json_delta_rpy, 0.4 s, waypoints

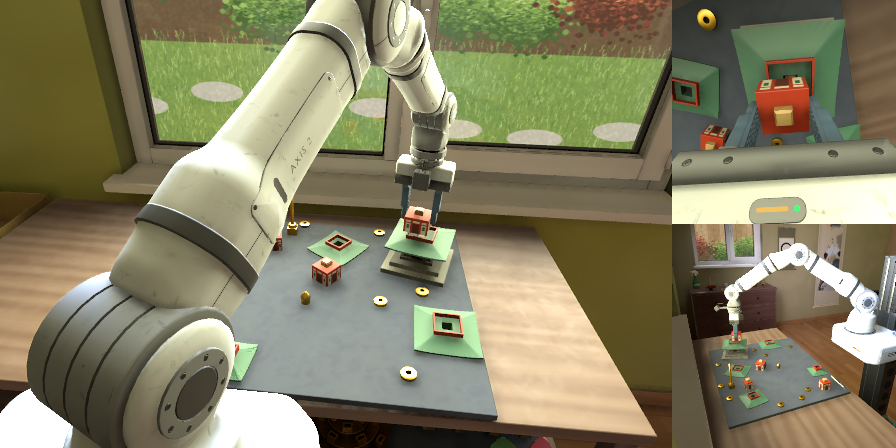R 665 -271 142, -1 0 -100, -27 -96 0, 50. Base. Camera -159 -167 600, 86 7 -51, 10 -99 2

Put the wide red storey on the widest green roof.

{"arm": {"position": {"x": 9.1, "y": -12.6, "z": -14.2}, "rotation": {"roll": -0.3, "pitch": -0.4, "yaw": -0.2}, "grip": 0.40}, "base": {"forward": -0.5, "left": 0.0, "turn_left": 0.0}}
